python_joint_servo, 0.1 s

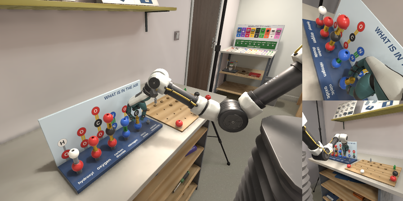R joints 35 -3 82 6 -80 -13, 612 -185 98, -1 0 -100, 97 25 0, 25, tips 14 26 124, 24 66 125, 5 66 125, -10 43 56, -22 42 51. Torso joints 402. Base. Camera 338 391 520, 29 -84 -46, -95 -32 -2
arm.servo_j([0.608, -0.044, 1.427, 0.112, -1.399, -0.227])
arm.gripper.move(0.025)
arm.move_thumb(0.014, 0.026, 0.124)
arm.move_index(0.024, 0.066, 0.125)
arm.move_middle(0.005, 0.066, 0.125)
arm.move_ring(-0.010, 0.043, 0.056)
arm.move_little(-0.022, 0.042, 0.051)
torso.move(0.402)
base.move(0.000, 0.000, 0.000)

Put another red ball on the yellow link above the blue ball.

arm.servo_j([0.629, -0.040, 1.470, 0.115, -1.462, -0.219])
arm.gripper.move(0.048)
arm.move_thumb(0.015, 0.016, 0.124)
arm.move_index(0.024, 0.078, 0.125)
arm.move_middle(0.006, 0.078, 0.125)
arm.move_ring(-0.010, 0.041, 0.063)
arm.move_little(-0.021, 0.040, 0.057)
